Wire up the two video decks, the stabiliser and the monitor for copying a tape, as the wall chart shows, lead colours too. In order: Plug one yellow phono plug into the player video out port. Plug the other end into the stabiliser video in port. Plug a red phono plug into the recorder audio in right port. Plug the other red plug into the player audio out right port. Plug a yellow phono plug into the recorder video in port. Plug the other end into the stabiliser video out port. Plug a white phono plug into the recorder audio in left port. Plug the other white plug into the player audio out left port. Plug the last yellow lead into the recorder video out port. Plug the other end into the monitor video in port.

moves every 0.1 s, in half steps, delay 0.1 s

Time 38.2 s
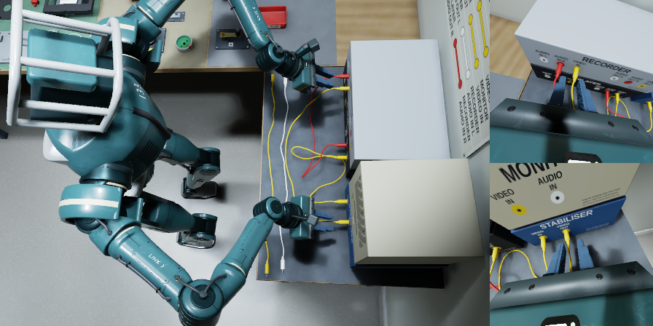C571 R526794302576564495493500400023e452720248 L530771401577564501502500400022e454709462

R451496472500556500500 L451514523499442502500e531494461
R457502474499558502500 L457520517499440502500e540498447
R460502478499558502500 L459522514500442500500e542506444
R463504480499558502500 L461526512502442501500e542514444
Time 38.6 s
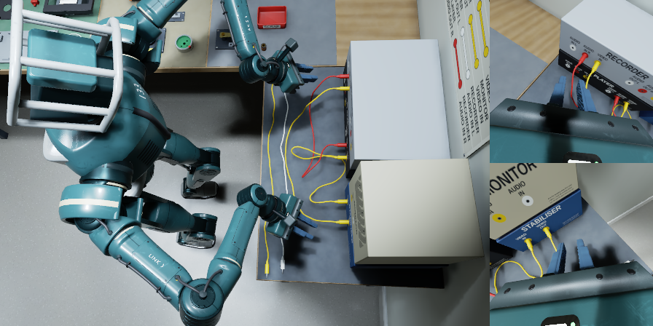C571 R515791296569564467457500410023e454721250 L519772406571564529539499408022e458708456

R465506481498558499500 L461526512501442503500e537518448
R463506483498558499500 L461526512500442500500
R463506483500558500500 L459528511500442500500
R463510483499558502500e516520530 L460532509500442500500e524520456
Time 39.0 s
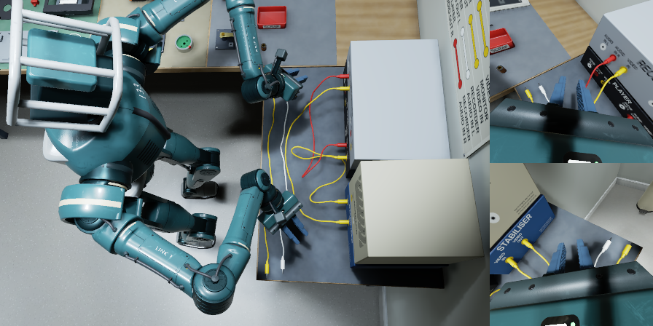C571 R507792292550564442424501435023e460726258 L510777409552564556573500432022e466712445

R465514484499556502500e517506533 L462540510499444502500e522510450
R467518485500556500500e517496536 L463550512500444500500e519504450
R470524484500556500500e515500532 L471572514500446500500e517532463
R472530484500554500500e511506527 L478588514500452500500e515558474
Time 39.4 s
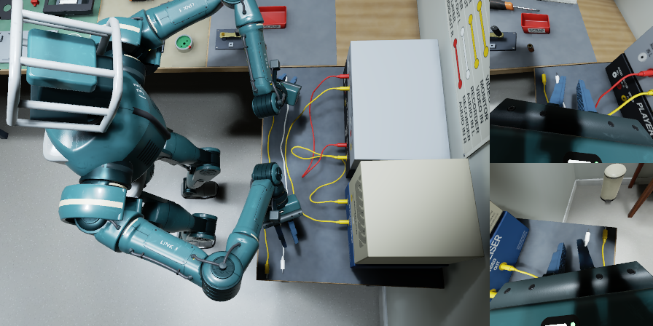C571 R500795288522564427404500471023e463728265 L502785411526564572594500467022e470715436

R482530488500542500500e509504523 L488578511499466502500
R491524492500526500500 L496552507499480502500
R496516495500514500500 L499528504498490499500
R498512496 L498518503
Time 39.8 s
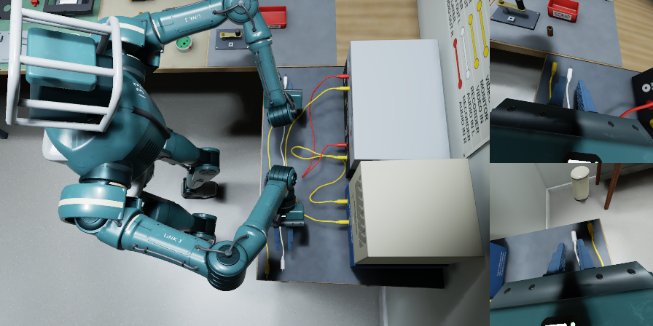C571 R496801285499564423400501502023e465729269 L499800414505564577600500493022e473725431

R499504497500502500500 L500508500500498500500
L500504500
R500500500
hold
